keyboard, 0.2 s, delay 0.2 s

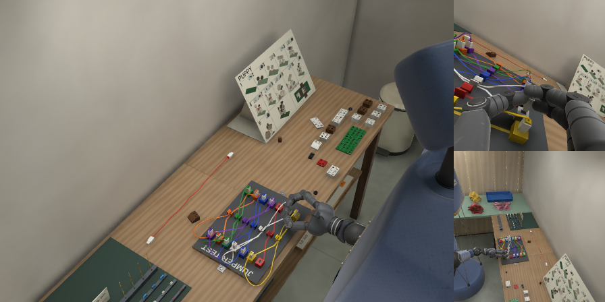R 190 1376 1163, -76 17 62, 50 -45 74, 0, tips 0 -12 160, 15 0 155, -15 16 163. Base. Camera 1445, -1 69 72, 100 1 0

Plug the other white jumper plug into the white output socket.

> d3 f1 w1 e1 j3
